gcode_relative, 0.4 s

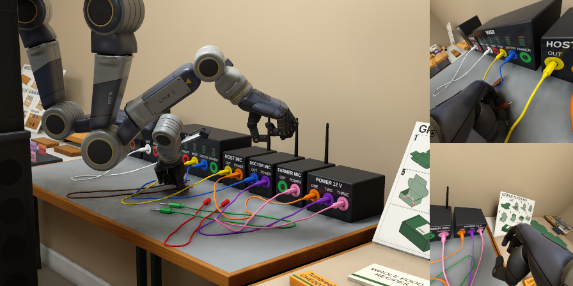R 358 -423 211, 24 4 -97, 71 -69 15, 12, tips 17 28 106, 17 66 107, 6 43 74, -10 40 66, -21 39 60. L 409 -3 -3, 19 -9 -98, -41 -91 0, 0, tips 18 -35 105, 19 -57 107, 6 -44 71, -10 -40 64, -21 -39 57. Base. Camera -671 -1445 504, 63 75 -20, 77 -64 0

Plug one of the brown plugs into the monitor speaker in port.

T1 G91 G1 X0.0 Y0.0 Z0.0 A0.0 B0.0 C0.0 S12.5
T2 G91 G1 X0.4 Y0.3 Z10.6 A0.0 B0.0 C0.0 S0.0
T2 M100 (thumb) 0.4 -2.2 -1.3
T2 M100 (index) 1.0 2.9 -1.7
T2 M100 (middle) 0.1 -0.1 -4.6
T2 M100 (ring) 0.1 0.1 -4.4
T2 M100 (little) 0.4 -0.5 -2.7
